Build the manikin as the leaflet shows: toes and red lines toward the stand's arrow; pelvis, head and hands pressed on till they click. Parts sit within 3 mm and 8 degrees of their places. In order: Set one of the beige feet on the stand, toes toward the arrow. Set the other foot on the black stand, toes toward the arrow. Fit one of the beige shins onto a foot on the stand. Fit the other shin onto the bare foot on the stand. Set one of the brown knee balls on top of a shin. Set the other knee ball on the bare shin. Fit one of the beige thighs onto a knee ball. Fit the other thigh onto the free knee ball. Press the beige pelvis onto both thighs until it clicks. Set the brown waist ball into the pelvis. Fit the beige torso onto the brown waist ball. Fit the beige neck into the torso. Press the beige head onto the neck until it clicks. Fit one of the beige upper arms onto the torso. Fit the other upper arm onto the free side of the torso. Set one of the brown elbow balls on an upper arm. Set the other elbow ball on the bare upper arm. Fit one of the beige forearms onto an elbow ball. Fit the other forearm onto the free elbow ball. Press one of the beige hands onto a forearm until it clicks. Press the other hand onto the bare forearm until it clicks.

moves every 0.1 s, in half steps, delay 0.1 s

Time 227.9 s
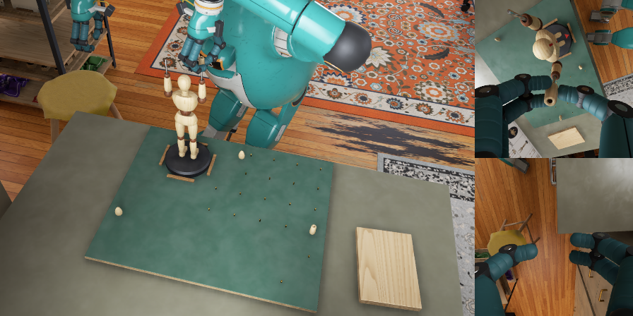C549 R415683510499600499479499402036t500473629i512526631m488525631e394629583 L494660458492600496567508574004t500512629i512490631m488491630e563622430

L500510500
L500522500
L500528500
L498528501
L500524500
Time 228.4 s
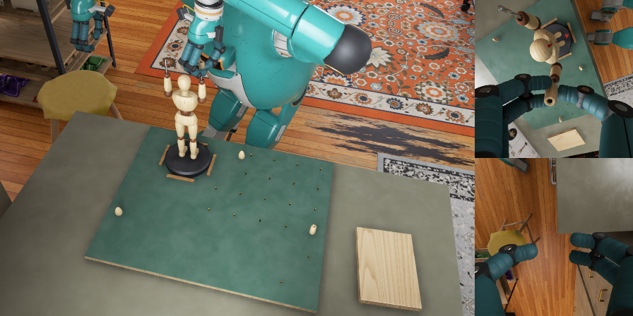C549 R415683510499600499479499402036t500473629i512526631m488525631e394629583 L494665459492600496567508574004t500512629i512490631m488491630e564624429

L500518500
hold
hold
L500500500
Li500505497
Li500504498m500501500
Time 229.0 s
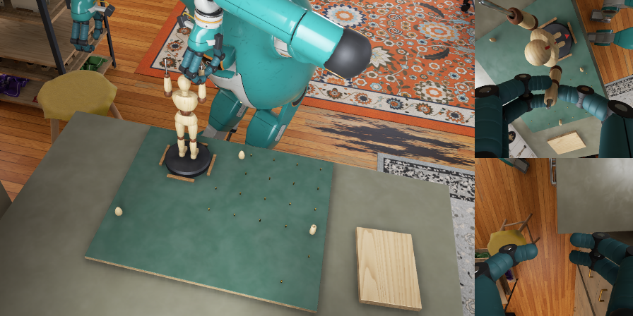C549 R415683510499600499479499402036t500473629i512526631m488525631e394629583 L494668459492600496567508574004t500512629i512490631m488491630e564625428

Lt500499500i500501500
L500498500t500501500i500499500m500499500
L500490500t500502500i500498500m500498500
L500480500t500504500i500496500m500496500
L500466500t500504500i500496500m500495500
